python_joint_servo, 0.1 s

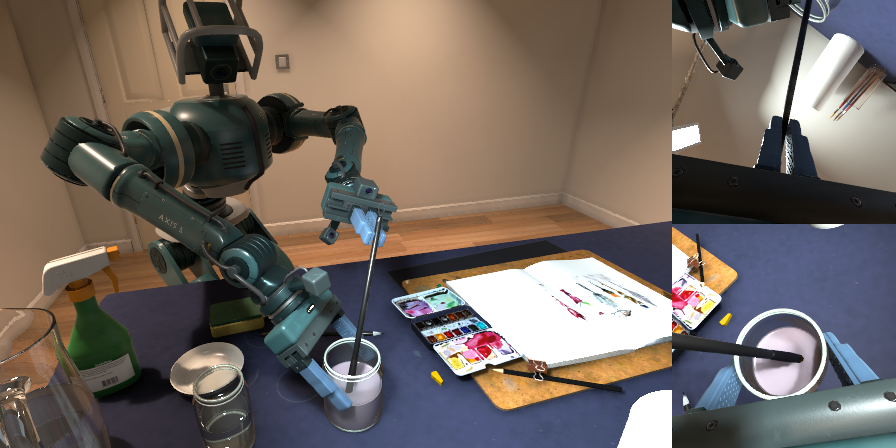R joints -68 133 38 75 108 -17 12, 668 -371 814, 69 13 -71, 17 -98 -1, 82. L joints 96 -16 -109 49 -4 -16 -46, 644 -273 974, 69 -72 -9, 66 67 -33, 7. Torso joints 249. Camera 884 -707 1207, -53 75 -40, 83 56 -4
right.servo_j([-1.178, 2.315, 0.669, 1.315, 1.876, -0.305, 0.207])
right.gripper.move(0.082)
left.servo_j([1.670, -0.273, -1.906, 0.847, -0.070, -0.282, -0.804])
left.gripper.move(0.007)
torso.move(0.249)

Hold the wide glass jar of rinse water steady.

right.servo_j([-1.179, 2.315, 0.670, 1.315, 1.877, -0.305, 0.206])
right.gripper.move(0.072)
left.servo_j([1.637, -0.285, -1.890, 0.822, -0.108, -0.279, -0.802])
left.gripper.move(0.000)
